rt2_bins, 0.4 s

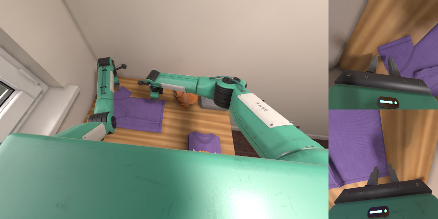R 615 111 49, 11 0 -99, 99 1 11, 28. L 696 399 46, 8 -1 -100, -89 -44 -7, 31. Base. Head 6 60. Camera 123 9 765, 49 5 -87, 10 -99 0

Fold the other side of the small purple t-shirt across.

0 125 114 125 128 139 127 189 129 123 125 129 136 82 183 128 128 128 128 128
